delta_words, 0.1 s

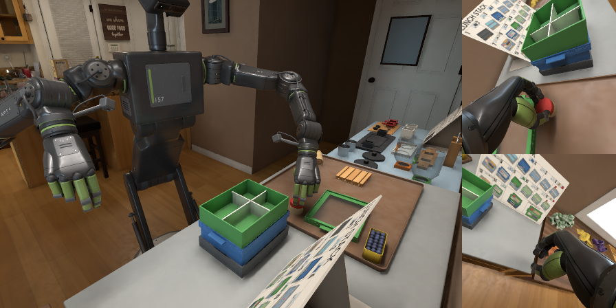R -291 297 439, -3 100 5, 60 6 -80, 16, tips 15 31 124, 24 62 125, 6 63 125, -10 40 66, -21 39 60. L 219 457 689, 0 100 1, 21 -1 98, 26, tips 22 -25 124, 23 -68 125, 6 -64 122, -10 -40 63, -21 -39 56. Base. Camera 512, 0 40 92, 100 0 0

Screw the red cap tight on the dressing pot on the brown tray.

R right 2 near 1 tipaway 0 open 1i499500500m500500500r500500500l501500500 L down 22 away 6 tipaway 1 cw 9 close 15t494493499i500504499m501498502r500500498l501500498 B500500500
